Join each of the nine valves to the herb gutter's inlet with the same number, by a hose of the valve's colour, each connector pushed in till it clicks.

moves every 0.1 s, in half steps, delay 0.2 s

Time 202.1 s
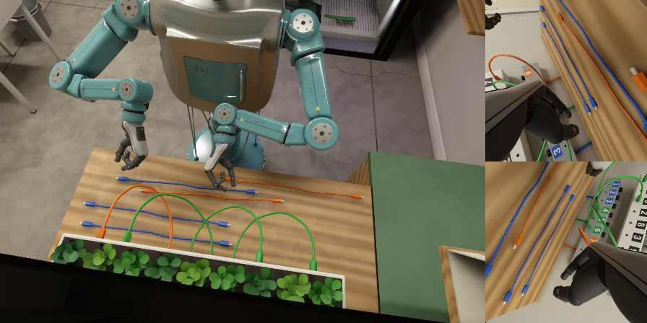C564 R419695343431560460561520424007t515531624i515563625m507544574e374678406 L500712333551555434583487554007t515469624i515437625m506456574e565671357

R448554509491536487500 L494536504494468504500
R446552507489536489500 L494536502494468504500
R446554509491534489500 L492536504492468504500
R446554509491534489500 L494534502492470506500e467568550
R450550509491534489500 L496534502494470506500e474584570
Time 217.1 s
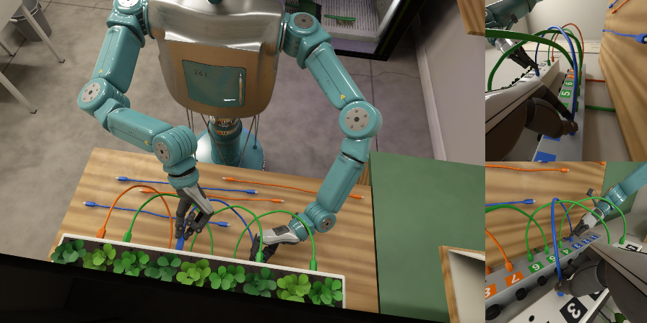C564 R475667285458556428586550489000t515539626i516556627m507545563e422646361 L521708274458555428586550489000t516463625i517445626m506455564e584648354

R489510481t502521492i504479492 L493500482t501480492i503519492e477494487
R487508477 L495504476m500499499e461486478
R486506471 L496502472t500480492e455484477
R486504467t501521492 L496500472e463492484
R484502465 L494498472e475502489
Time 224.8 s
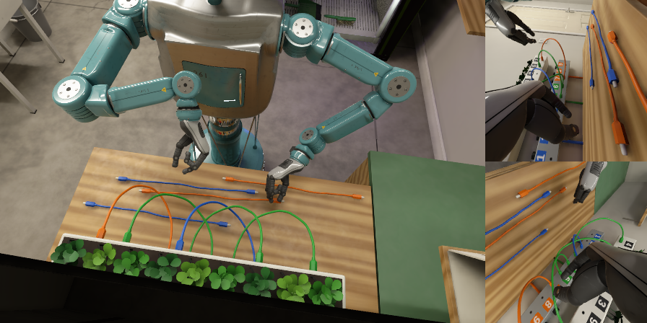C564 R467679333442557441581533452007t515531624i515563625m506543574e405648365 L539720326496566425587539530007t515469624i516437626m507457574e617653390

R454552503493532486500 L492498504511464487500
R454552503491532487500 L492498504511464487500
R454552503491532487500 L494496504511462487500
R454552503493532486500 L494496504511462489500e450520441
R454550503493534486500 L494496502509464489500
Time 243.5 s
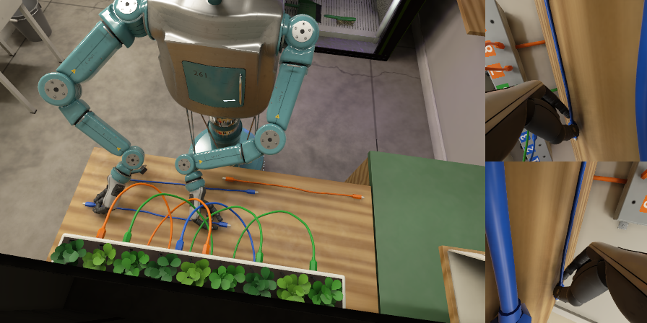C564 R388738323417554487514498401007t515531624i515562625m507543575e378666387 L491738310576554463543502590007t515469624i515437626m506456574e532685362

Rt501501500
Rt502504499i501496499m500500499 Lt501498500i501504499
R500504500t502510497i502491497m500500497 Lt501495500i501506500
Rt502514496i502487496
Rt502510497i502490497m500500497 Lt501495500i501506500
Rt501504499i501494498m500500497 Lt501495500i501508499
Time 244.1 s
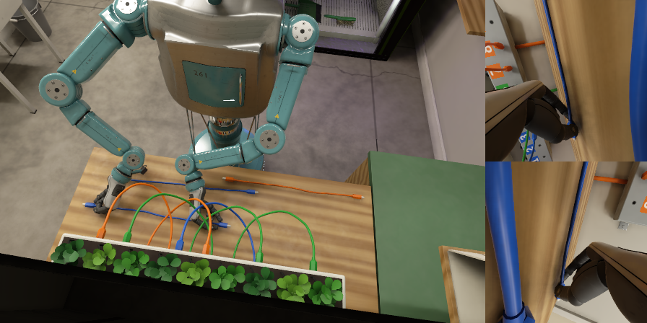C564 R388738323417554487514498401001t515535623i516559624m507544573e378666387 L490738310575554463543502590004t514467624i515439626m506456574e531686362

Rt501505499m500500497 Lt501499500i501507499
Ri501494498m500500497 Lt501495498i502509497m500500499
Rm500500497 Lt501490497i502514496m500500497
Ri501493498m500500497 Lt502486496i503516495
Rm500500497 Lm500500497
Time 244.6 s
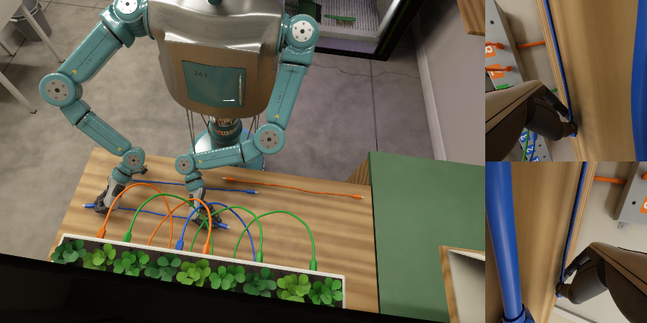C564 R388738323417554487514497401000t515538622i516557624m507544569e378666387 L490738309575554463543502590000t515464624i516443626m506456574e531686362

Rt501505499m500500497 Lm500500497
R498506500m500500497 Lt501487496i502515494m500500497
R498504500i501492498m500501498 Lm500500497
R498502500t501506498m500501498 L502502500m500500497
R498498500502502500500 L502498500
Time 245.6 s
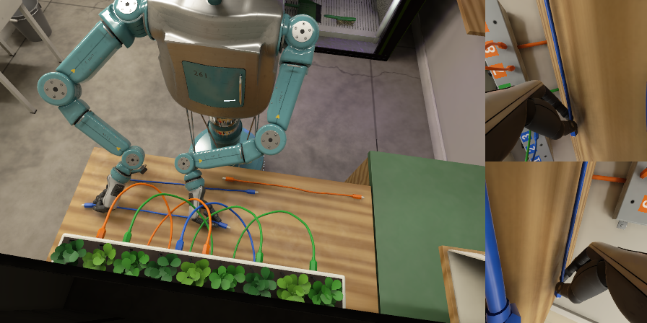C564 R388736323417554488513498401000t515538623i516556624m507545563e378665387 L490736310575555463543502590000t515463625i516445627m506456565e532685361

R496468500t500508498i501491497 L504468498t501485496i502512496m500499499
R496478500 L504478498t501484495i502513495
Lt501483495i503514495
hold
Rt501508498i502490497
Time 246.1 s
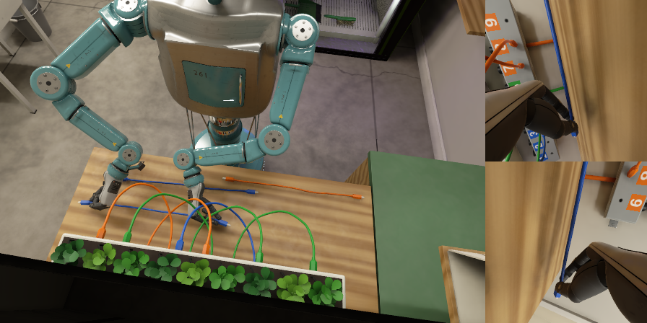C564 R388730323417555488513498401000t516538623i516557625m507545563e376661388 L490730310575555463543502590000t515464625i516446626m506455563e534682359

Li501516494
R498500502 L502500502
R499498512502502498500 L503498512500496502500
R502494528502504496500t500509497i501489496 L506496526502494504500
R505488546504508492500 L509492544502490508500
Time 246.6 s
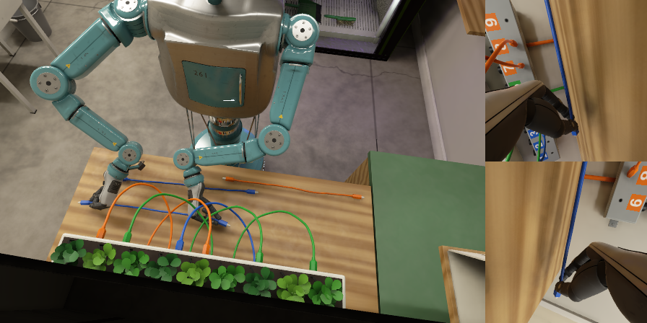C564 R388730323417555488513498401000t516539624i517557625m507545563e375661388 L490729310575555464543502590000t516463625i518445627m506455563e534682359

R508486560503510490500 L509490558505486510500t500486495i501515494
R510486560503510490500 L506490560505488510500t500488496i501514495e507528520
R509488556504508492500 L501490556504490508500t500489497i501513496e504576564
R509490546504506492500 L505492546504490506500t501488496i502514495e497594590
R506492536504506494500t500506498i501493497 L510494535502490504500t501489497i502513496e491574583
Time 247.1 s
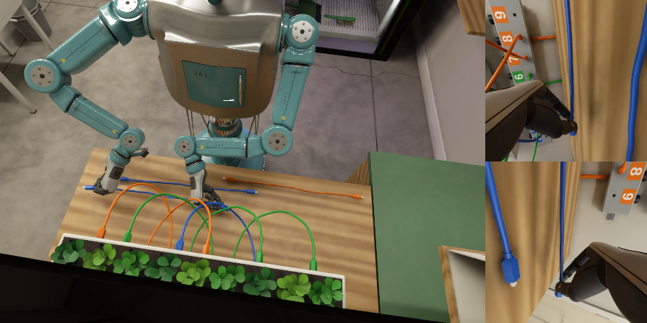C564 R390727337421561496506500400000t515539624i516557625m507545563e371660393 L492727323574562472534502594000t515463625i516445627m506455563e536686362

R503494522t500503499i501495499m499500501 L507496522500494502500t501487496i502514495e491538551
Rm499500502 Lt501486495i502516494e493514522
R500500502t500503499i501495499 Lt501484495i502517494
Rm500500502
hold
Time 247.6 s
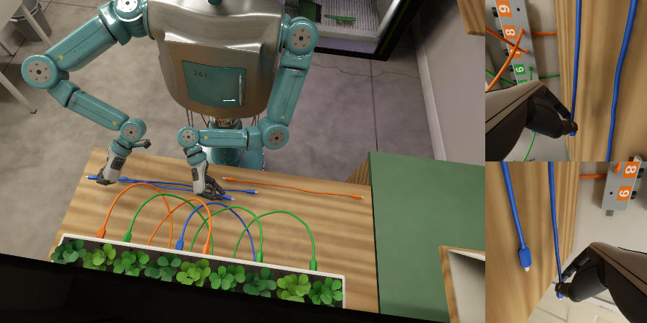C564 R391725343423564499503502400000t515538624i516557625m506545564e369659396 L493726330573565478528501596000t515463625i516446626m506455563e536701378

hold
B500501500
B497508500
B493522500
B489537500
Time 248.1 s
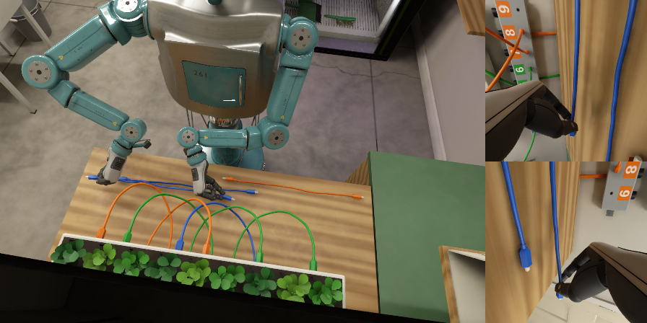C564 R391725343423564499503502400000t515537624i516557625m506545565e369659396 L493726330573564477529501596000t515464625i516447626m506455563e536701378

B486548500
B484552500
B485551500
B487544500
B490532500
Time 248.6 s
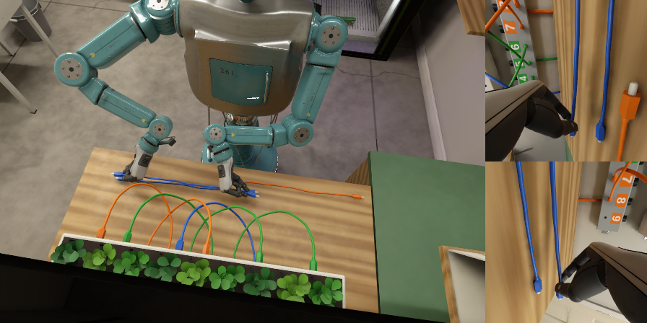C564 R415725347423564499503502400000t515537624i516557625m506545565e389659399 L517726334573564477529501596000t515464625i516447626m506455563e556701381

B495516500
hold
R494504498500500498500
hold
L502498502500498500500
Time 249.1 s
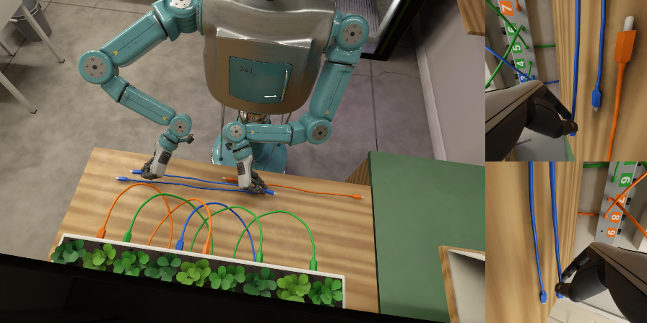C564 R427725349423564499503502400000t515537624i516557625m506545565e404659401 L528726336573564477529501596000t515464625i516447626m506455563e571701383

hold
hold
hold
hold
R508494500502494500500 L506496500500506500500
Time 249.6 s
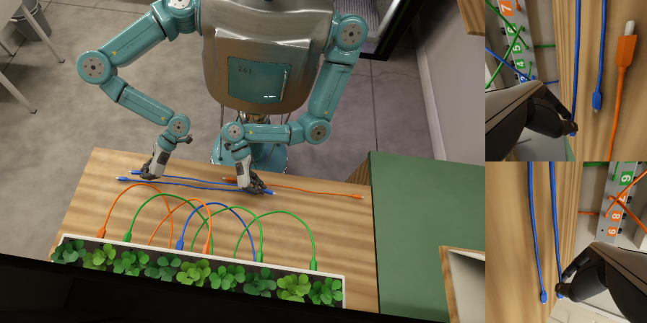C564 R426726349423564499503502400000t515537624i516557625m506545565e404659401 L528726336573564478528501596000t515464625i516447626m506455563e570701383

R518486499502486500500 L514492499500514500500
R534478498504478502500 L524490499498524500500
R546472497506474502500 L534488498498530500500
R560464490506470502500 L542490493498534502500
R567460484508466504500 L547492487498534502500
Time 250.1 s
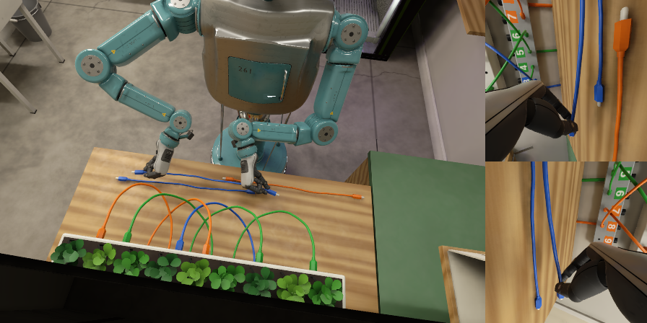C564 R431722348423564492514504401000t515537624i516557625m506545565e403658401 L532725335570564468540502592000t515464625i516447626m506455563e577702383

R577456479510464503500e522474463 L551494485498534502500
R581454477510464505500e527470456 L551494483498534502500
R585452475510464505500e531470456 L551496483498534502500
R583452473510464505500e536470458 L547496481496536502500
R583452475510464505500e536468460 L539498484496536502500
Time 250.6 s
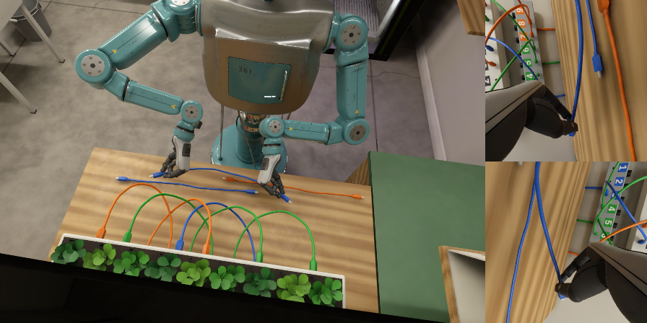C564 R451711343427563473544513411000t515537624i516557625m506545565e407653394 L544723331555565447566504575000t515464625i516447626m506455563e602700382

R581450475508464508500e536464462 L531498484498538504500
R579448475509464510500e542458461 L521498485498536504500
R577448475509466510500 L513498487498536504500
R575446475509466510500 L503500490498536504500
R573444476509466511500t500505499i500494498 L497498490498534506500
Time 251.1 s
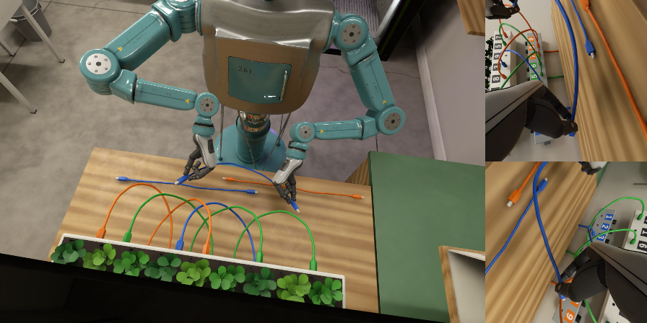C564 R472698336434561456568524431000t515537624i516557625m506545565e417643383 L551722326533564431587508549000t515464625i516447626m506455563e626689385

R573444476507464514500t501506499i501493498 L491500490500534506500
R573444476507464514500t501507498i501492497m500500499 L487500489500534506500
R571444476507466512500t501509497i502491497 L485500487498534504500
R569444476507466512500t501510497i502489496m500500498 L483500487498532504500
R568444468507466514500t501511497i502488496e545454487 L483502483500530504500
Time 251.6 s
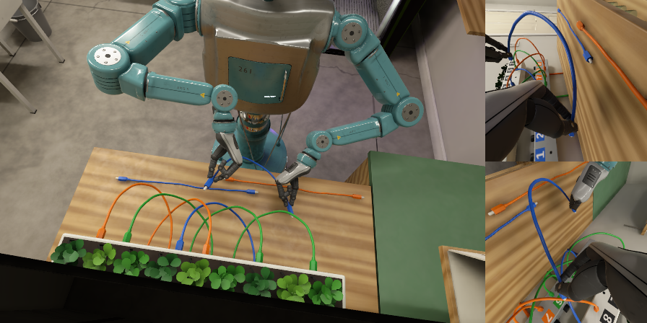C564 R492683329444557440583537458000t515538624i516556625m506545565e428632376 L548722323507565424597513520000t515464625i516447626m506455563e635679386

R566446458507466514500 L482500473500530506500
R553454443507472512500 L479500451498530506500
R534466428504478508500t501511496 L478502431498526504500
R513480417502486504500 L479500413500518502500
R499492414 L482498403
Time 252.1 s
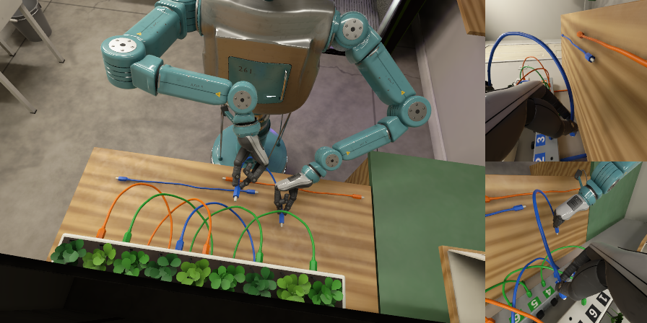C564 R509669317456556430586549484000t515539624i516557626m506545563e441623372 L543722315484563424598517493000t515464625i516447626m506455563e636673381

R491498414 L484496401
R489500419 L486494403
R490502430 L489482417500500500500
R491502446e526506492 L490468432
R492502460 L493456448500500500500
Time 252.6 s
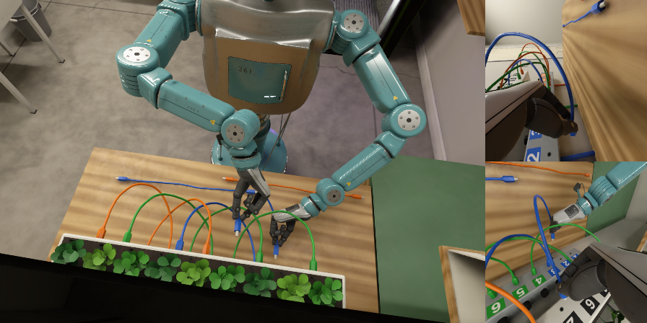C564 R508668293458556429586550489000t515538624i516556626m506545563e450626369 L538721288479563426598517487000t515464625i516447626m506455563e619660362

R494502472t501510497i502489496 L493450456
R497504480t501506498i501493498 L496454466
R499504484t501505499i501494498m500500501 L497464476
L499480488
Rm500500502
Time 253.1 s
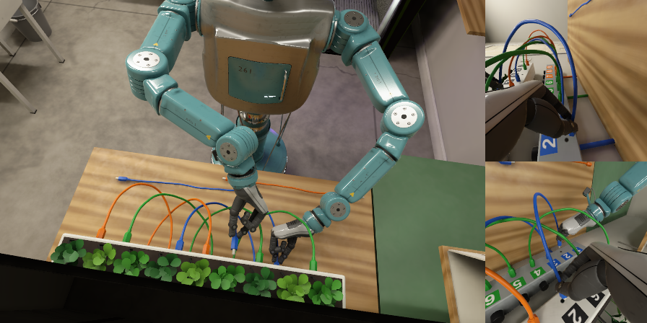C564 R507669286458556428586550489000t515538624i516557626m506545563e454628368 L537710277479563425598517487000t515464625i516447626m506455563e612650357

Rt500505498
L500500500
R498500498 L500500498
R496500492506498500500 L496502494500498500500
R493502488512496499500 L494502492
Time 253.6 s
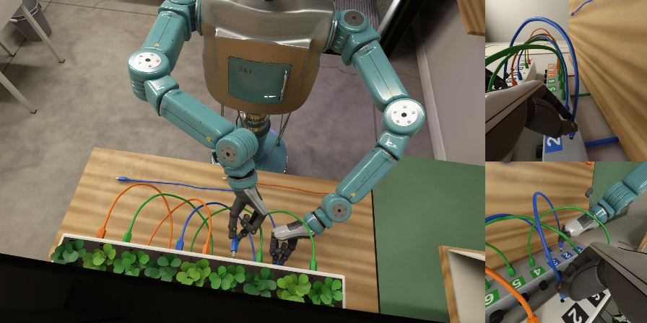C564 R507669285458556428586550489000t515538624i517556626m506545565e454628368 L536708276479563426598517487000t515464625i516447626m506455563e611648356

R495504488 L493502490
R497504488 L497500490
R497500488 L499500490
R499498490 L499500490
R500498492 L500500492
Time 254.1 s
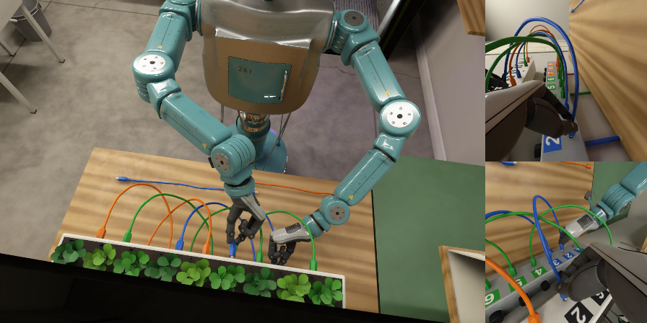C564 R505669283460560431586550493000t515538624i517556626m506545565e457629368 L535709274480563425598517488000t515464625i516447626m506455563e609648355

R500496492t500507498i500493498 L500498492
R499492490t500508498i501491498 L499498490
R499490490498500500500t500509497i501490497m500500499 L501498488
R497494488494498500500t500510497i502489496m500500498 L501500488
R495498486492496500500t500512496i502488495 L501500486
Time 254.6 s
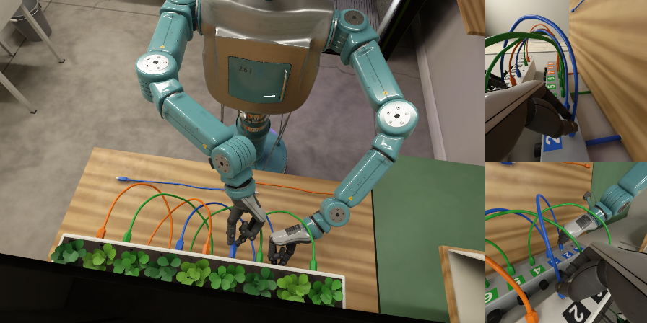C564 R506668282460560431586550493000t516538624i516556626m506545565e459629367 L535709273479564426598517488000t515464625i516447626m506455563e607648354

Rt500513496 L501502486
hold
hold
hold
hold
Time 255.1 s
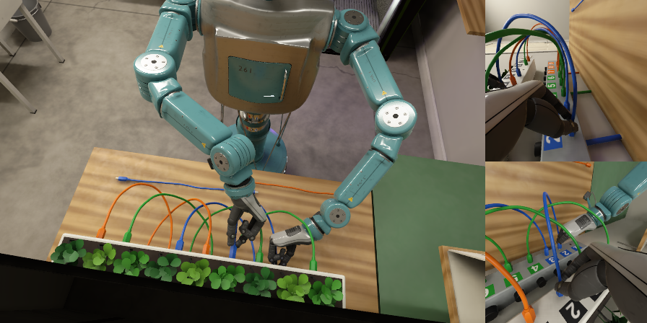C564 R506667281461558428587550493000t516539624i516556626m506545563e458629367 L535708273479564426598518488000t516464626i516447626m506455563e606648354

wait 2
R491506487 L503502484
R487510481t501515494i503483493 L503504480t501479492i503519492
R486508475t501516494i503482493 L502502474i504520492
R486504471 L502502468t501478492
R486502469 L504502466i501521491
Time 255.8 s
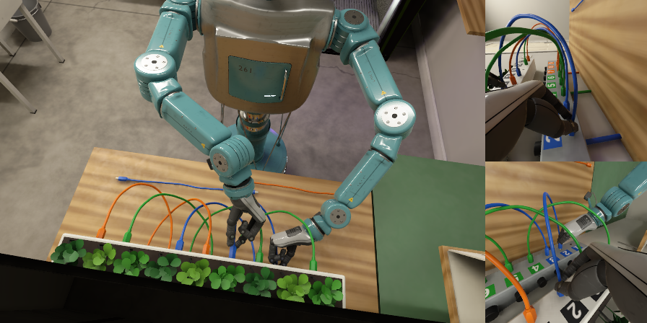C564 R506668281461558428587550493000t517539624i517556626m506545563e458630367 L535709272479564426598518488000t516464626i517447626m506455563e606648354

R486502465 L506502462
hold
Rt499514495i500484494
hold
Rt499516494i501482493
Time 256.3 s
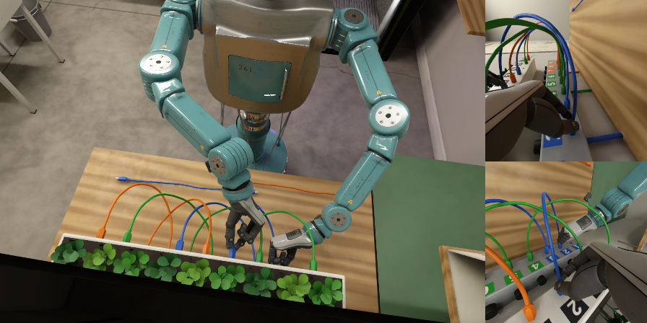C564 R506667279462558428587550494000t518539624i518556626m506545563e460630367 L535708270478564426597518487000t518464625i517447626m506455563e603648353

R484506473t500514495i503484494
Rt500509498i502489497m500500501
R484506475t499507498i501491497 L504506474t499480493i502519492
R487506483t498501499i499496498m500499505 L503504480t498489496i501509496m500501504
R489504487t497495500i499503499m500498505 L503504486t497500498i499497499m500500506
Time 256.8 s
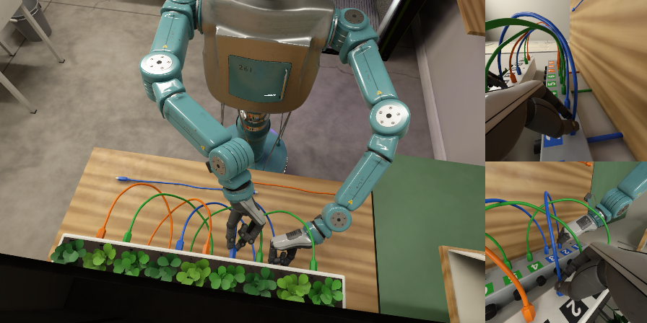C564 R506667279462558428587549494000t518539624i518557626m506545563e460630367 L535708270478564426597518487000t518464625i517447626m506455563e602648353

R492504492t498492500i499505499m500499506 L502504492500500500500t496505499i497491499m500502509
R494500498500500500500t498492501i499506500 L500502498t496506499i498491499m500501508
R500498506t498493500i498505500 L500498506t496506500i497491499
R507490512t499498500m500500502 L501492514
R513482515i499501500m500500502 L507482516t499501500i499499500
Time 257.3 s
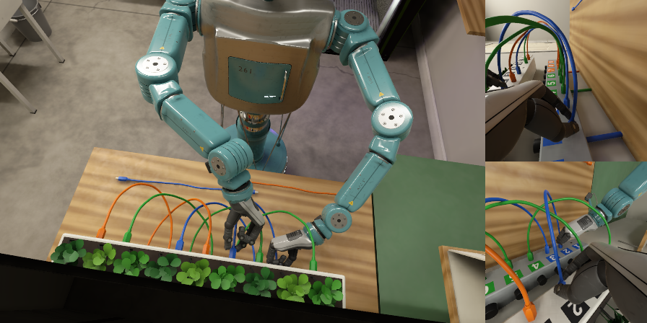C564 R505668279461558428587550494004t516533624i516561625m506543570e458630367 L535708270478564426598518487004t516467624i516440625m506457572e604648353

R515480521498502502500t500501500i500499500m500500502e498476504 L519480519t500499500i500501501
R514488533496506502500m500500502 L536488530t501499500i500502501
R511492545496506502500m500500502 L551508541498500500500t501499500
R509496556498504500500 L557530551
R506494566 L552540565
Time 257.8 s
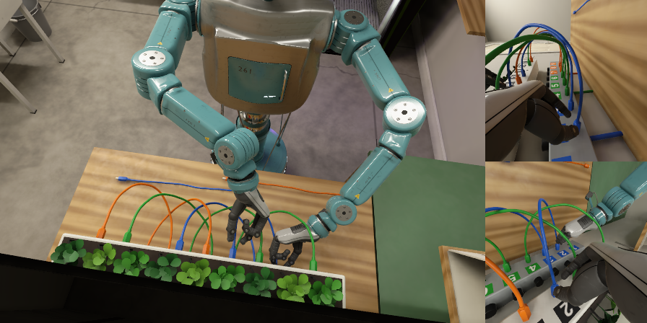C564 R508664285459556428586550490007t515531624i515563625m507543573e455625368 L541705276479564426598518487008t515470624i515437626m506457574e616646358

R505496578500502500500 L539528586
R507496588 L528512600
R508498592e471474516 L522504607
R506500592 L516504607502498500500
R499502590502502500500 L512504607502496500500
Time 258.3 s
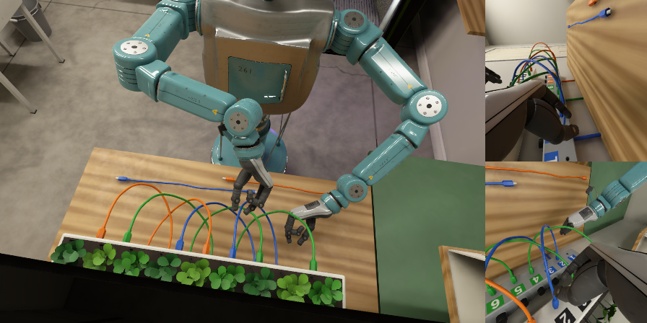C564 R510663303458555428586550488007t515531624i515563625m507543574e447621371 L551711294479563425598517487007t515469624i515437626m506457574e632652369

R487510583500508498500 L502504598502490500500
R466520572498514494500 L487504577504480498500e518544541
R441532558495520490500 L473504556504474498500e497544514
R420544537495528488500 L466502536504472500500
R411550523495532488500e433526526 L467504524504470500500
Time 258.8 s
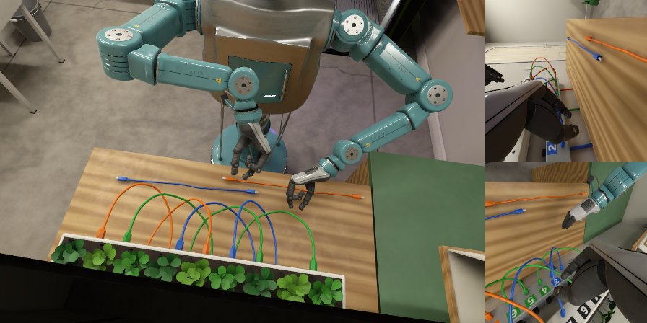C564 R507665325456555429586548484007t515531624i515563625m507543574e439618375 L553712320486564425599517496007t515469624i515437626m506457574e644661385

R409552518493532486500 L465506520504468498500
R407552518493530486500 L461506516504466498500
R405552518493532488500 L457504515504466498500
R407550518493532488500 L457506515506464496500
R409550518491532487500 L459506514506464496500
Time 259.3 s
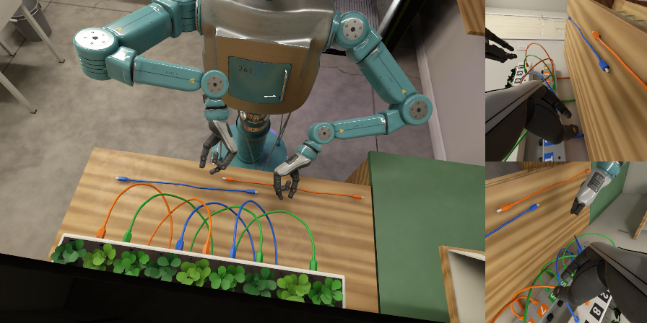C564 R484677333445557439583536458007t515531624i515563625m507543574e421627382 L545713327507567426596515524007t515469624i515437626m506457574e635674382

R407550518491532487500e441538556 L459506514504464498500
R405550518493532486500 L459504513504464498500
R407550516493530488500 L459504513506464498500
R407550518493530488500 L459506513506464496500
R407550518491532487500 L459506513504464496500e397524492
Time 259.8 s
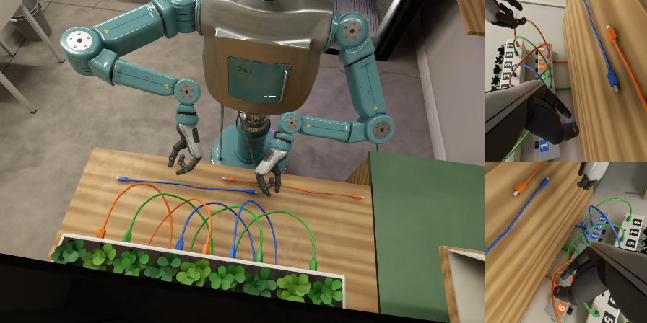C564 R459691338436561452571523433007t515531624i515563625m507543574e405638396 L535715331531570436584512553007t515469624i515437626m506457574e612689375

R407550518491532487500 L459504513504464498500e400516496
R407550516491530489500 L461504512504464498500e404512502
R405550518493530488500 L463506512504466498500
R405552518493532486500 L465508512504470498500
R407552516491532487500 L467510510504472498500
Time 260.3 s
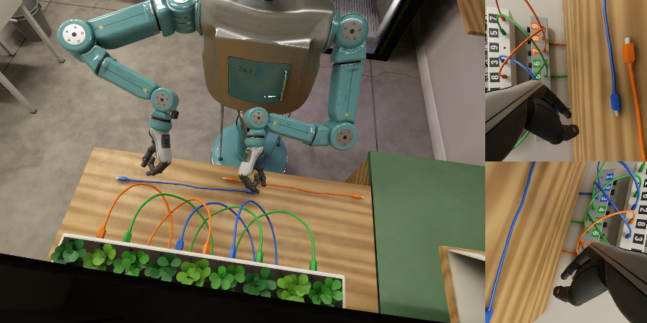C564 R434704343432565466551510415007t515531624i515563625m507543574e395646414 L525716335552572453562507578007t515469624i515437626m506457574e586695374

R417554515493528488500 L468516508504472498500e427508526
R435556512495520490500 L468526508504472498500e428516540
R458556509496514494500 L475536510504478498500e446512535
R480550503 L486540505502488500500e477504513
R496536500 L496532500e500498498
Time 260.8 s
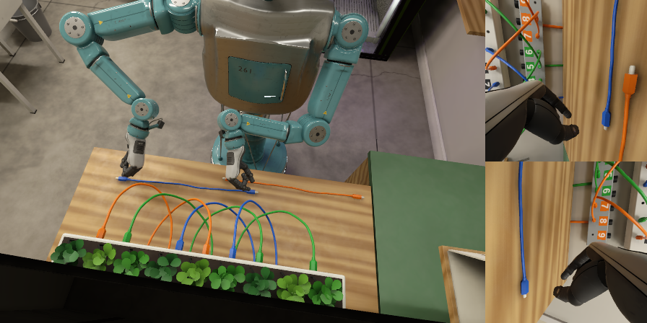C564 R412718348433571480529500404007t515531624i515563625m507543574e391649426 L516720338564572471538503592007t515469624i515437626m506457574e566697379

L502518498
R502502500
hold
hold
R502510498500504502500 L498510502498502496500
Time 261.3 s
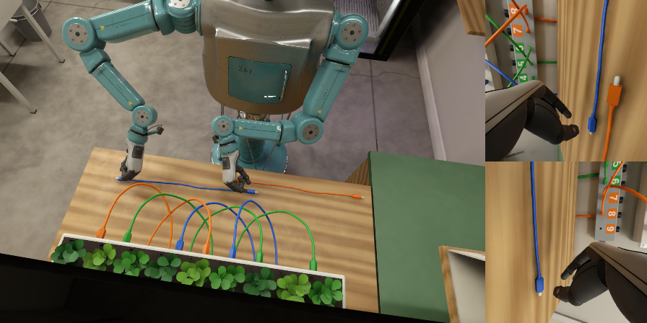C564 R409726348433572481526499403007t515531624i515563625m507543574e392652425 L515726339565572476533502594007t515469624i515437626m506457574e563697381

R504522498498510508500e512512465 L498520502498504492500e496496494
R508534498497512516500 L496534502495504486500e488490493
R508542496495510522500 L498540500493502480500e478492501
R506542500495506522500 L496540502491502477500e471498512
R504534500495502522500 L496534502493500478500
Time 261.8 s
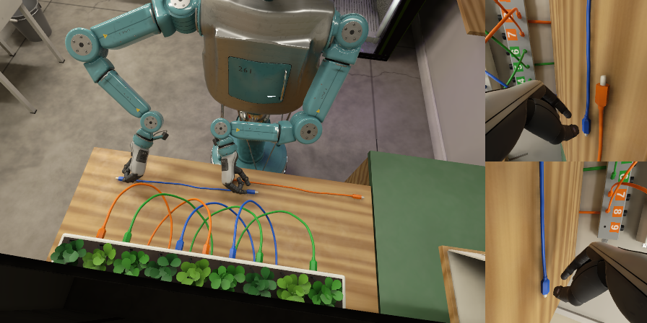C564 R410731348426566484520499402007t515531624i515563625m507543574e394654419 L514731339570566472536502593007t515469624i515437626m506457574e562697380

R504528502497500514500 L498528502495500486500
R502522500498500508500 L500522500498500494500
R500512500 L500512500
L500504500
R500502500
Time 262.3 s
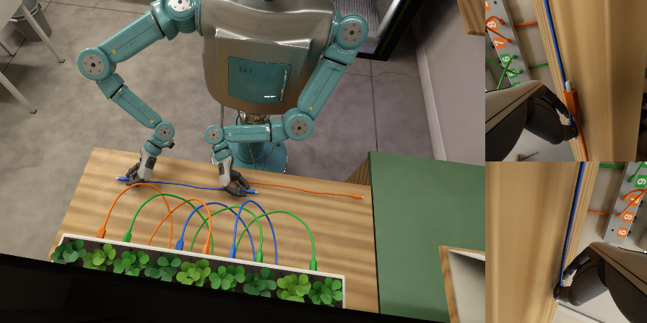C564 R411738348418555484518498402007t515531624i515563625m507543574e400663410 L514738339578554469536502593007t514469624i515437626m506457574e556697384

hold
Rt501501500
Rt502506499i501494499m500500499 Lt502500500
Rt502511497i502489497m500500497 L500502500t501496500i501506500
Rt502513496i502488496
R500504500m500500497 L500504500i501507499
Rt501506498i501494498m500500497 Lt501496500i501509499
Rm500500497 Lt501496500
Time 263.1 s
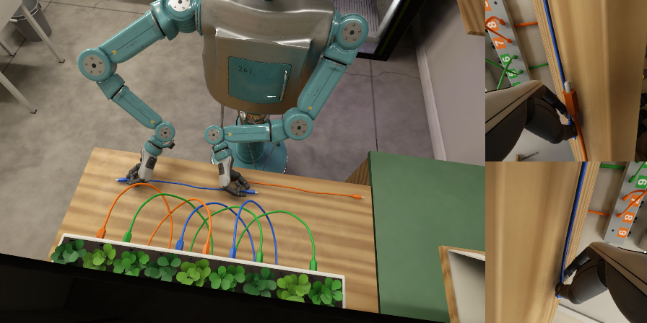C564 R411738348418554484518498402000t515537623i516557624m507543572e400663410 L514738339578554469536502593005t514467624i515439626m506457574e556697384

Rm500500497 Lt501496500i501509499
Rm500500497 Li501504499
Rt501506498m500500497 Lt501495499i502510497
Lt502490497i503515495m500500497
Ri501493498m500500497 Lt502487496i503519494
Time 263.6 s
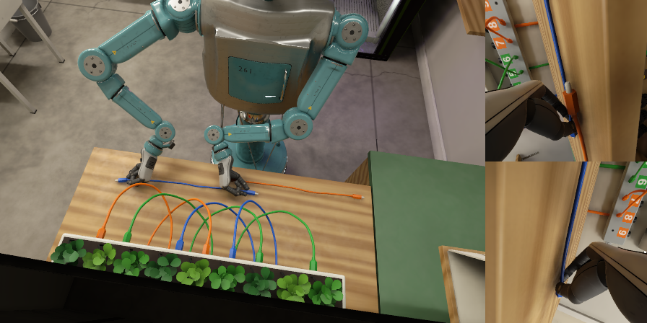C564 R411738348418554484518498402000t515538622i516557624m507543568e400663410 L514738339578554468536502593000t514464625i516442627m506457574e556696384

Lm500500497
Rm500501498 Lm500500497
Rm500501498 Lm500500497
Rt501507498 Lm500500497
R498502502 L502504500i503517494m500500497
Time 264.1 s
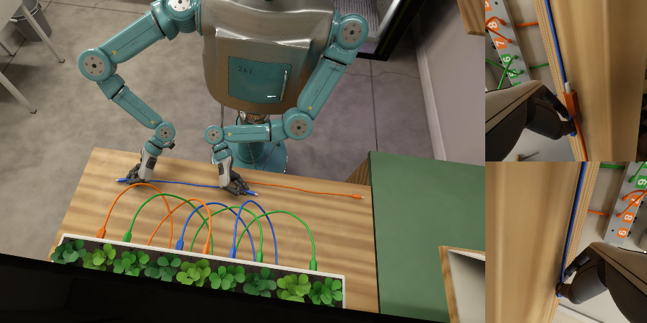C564 R411738348418554484518498402000t515538623i516557624m507544564e400663410 L514738339578554468536502593000t515463624i516445627m506456569e556696384

R498498502 L502500500
R498494502 L502496500m500500497
R498488500t501505499i501495499 L502488500
R498480500t500502500i500498500 L502480500t501489496i502514495m500500497
R498474500t500501500i500499500m500500501 L502476500t501492498i502511497m500499498
R498470500t500502499i500497499m500500502 L502472500t501493498i502509497m500499499
